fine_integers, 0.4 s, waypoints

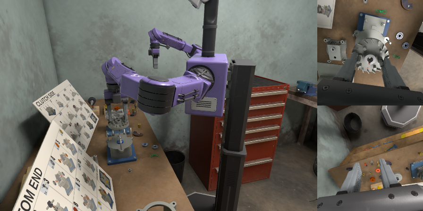R 420 -329 318, 0 0 -100, -39 92 0, 42. L 398 295 196, 0 0 -100, -84 -54 0, 55. Base. Camera 1 1001 534, 27 -90 -34, -96 -28 -1
41958,-32905,31781,-6310,30769,-17,4172,39778,29533,19555,27522,-15093,61,5542,0,0,0

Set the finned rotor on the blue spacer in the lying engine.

41952,-32943,31774,-6311,30766,-16,4172,39920,29381,16388,27539,-15061,64,4543,0,0,-5
